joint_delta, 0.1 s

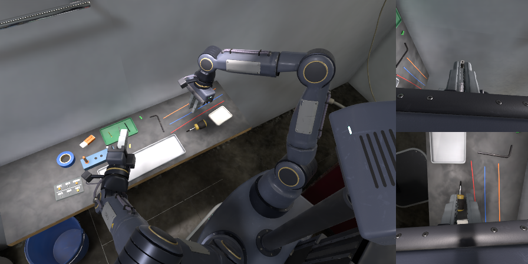R joints 3 24 17 90 -13 66 117, 485 -146 155, 4 26 -97, 98 -18 0, 14. L joints 2 19 -11 118 -76 -57 123, 530 130 229, 68 -73 -5, 5 -2 100, 5. Torso joints 422. Base. Camera 106 310 966, 31 -41 -86, -73 -68 7

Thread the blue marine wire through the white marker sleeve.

R510549487478489471483500 L500500500500500500500502 B500500500
